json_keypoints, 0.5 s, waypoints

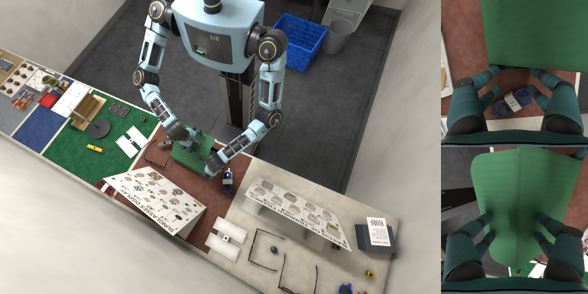R 411 10 177, -21 0 -98, 98 -3 -21, 70, tips 18 -43 131, 19 43 131, -19 43 131, -19 -43 131. L 486 141 85, -2 -23 -97, -100 10 -1, 45, tips 19 32 131, 19 -30 131, -19 -31 131, -19 31 131. Base. Camera 647 400 1112, -26 -25 -93, -46 88 -11
{"right": {"points": [436.4, 9.6, 294.5, 367.5, 11.5, 186.4, 455.4, 8.4, 167.7], "thumb": [18.2, -43.4, 130.8], "index": [18.6, 42.7, 131.0], "middle": [-18.6, 42.6, 131.3], "ring": [-18.6, -42.8, 130.5]}, "left": {"points": [488.5, 169.1, 201.9, 454.0, 144.5, 85.0, 518.9, 138.1, 85.4], "thumb": [18.8, 31.7, 131.2], "index": [18.6, -29.8, 130.6], "middle": [-18.6, -31.2, 130.9], "ring": [-18.6, 30.8, 131.4]}, "base": [0.0, 0.0, 0.000]}

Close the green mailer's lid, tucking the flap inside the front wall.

{"right": {"points": [393.0, 4.6, 264.9, 362.6, 6.6, 140.5, 451.4, 2.5, 150.9], "thumb": [19.3, -42.4, 131.8], "index": [18.6, 42.3, 130.8], "middle": [-18.6, 42.5, 131.3], "ring": [-18.6, -42.7, 131.5]}, "left": {"points": [488.2, 168.0, 198.3, 452.2, 144.5, 81.4, 518.8, 138.1, 81.3], "thumb": [19.1, 31.3, 131.3], "index": [18.6, -32.8, 131.6], "middle": [-18.6, -31.3, 130.9], "ring": [-18.6, 30.8, 131.5]}, "base": [0.1, -0.1, 0.000]}
